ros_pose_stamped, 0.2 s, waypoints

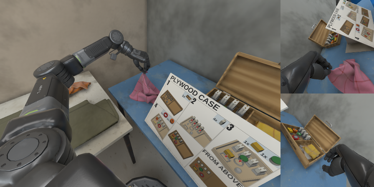R 383 -401 191, 42 8 -91, 89 15 42, 15, tips 15 32 125, 21 62 125, 4 62 125, -13 62 122, -27 64 109. L 548 353 191, 21 -13 -97, -33 92 -19, 0, tips 13 -42 124, 24 -50 126, 4 -48 125, -13 -47 122, -28 -49 110. Base. Head 35 42. Camera 98 48 562, 56 43 -71, 57 -82 -4
right_pose: {position: {x: 0.3833, y: -0.4011, z: 0.1908}, orientation: {x: 0.629, y: 0.747, z: 0.167, w: 0.137}}
right_gripper: {position: 0.0153}
right_thumb: {thumb_x: 0.0149, thumb_y: 0.0317, thumb_z: 0.1245}
right_index: {index_x: 0.0212, index_y: 0.0617, index_z: 0.1254}
right_middle: {middle_x: 0.0042, middle_y: 0.0622, middle_z: 0.1252}
right_ring: {ring_x: -0.0129, ring_y: 0.0619, ring_z: 0.1219}
right_little: {little_x: -0.0274, little_y: 0.0644, little_z: 0.1092}
left_pose: {position: {x: 0.5481, y: 0.3527, z: 0.1911}, orientation: {x: -0.177, y: 0.976, z: -0.082, w: 0.093}}
left_gripper: {position: 0.0000}
left_thumb: {thumb_x: 0.0130, thumb_y: -0.0416, thumb_z: 0.1238}
left_index: {index_x: 0.0236, index_y: -0.0498, index_z: 0.1256}
left_middle: {middle_x: 0.0038, middle_y: -0.0477, middle_z: 0.1246}
left_ring: {ring_x: -0.0130, ring_y: -0.0467, ring_z: 0.1217}
left_little: {little_x: -0.0279, little_y: -0.0487, little_z: 0.1096}
base: {forward: 0.0000, left: 0.0000, turn_left: 0.000}
head: {pan: 0.609, tilt: 0.732}

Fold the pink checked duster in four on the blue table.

right_pose: {position: {x: 0.3835, y: -0.4013, z: 0.1907}, orientation: {x: 0.629, y: 0.747, z: 0.168, w: 0.138}}
right_gripper: {position: 0.0154}
right_middle: {middle_x: 0.0042, middle_y: 0.0621, middle_z: 0.1252}
right_ring: {ring_x: -0.0129, ring_y: 0.0616, ring_z: 0.1219}
right_little: {little_x: -0.0273, little_y: 0.0644, little_z: 0.1092}
left_pose: {position: {x: 0.5268, y: 0.3495, z: 0.2346}, orientation: {x: -0.226, y: 0.964, z: -0.106, w: 0.086}}
left_thumb: {thumb_x: 0.0170, thumb_y: -0.0595, thumb_z: 0.1168}
left_index: {index_x: 0.0204, index_y: -0.0384, index_z: 0.1206}
left_middle: {middle_x: 0.0043, middle_y: -0.0441, middle_z: 0.1226}
left_ring: {ring_x: -0.0130, ring_y: -0.0474, ring_z: 0.1216}
left_little: {little_x: -0.0277, little_y: -0.0491, little_z: 0.1095}
base: {forward: -0.0001, left: -0.0001, turn_left: 0.000}
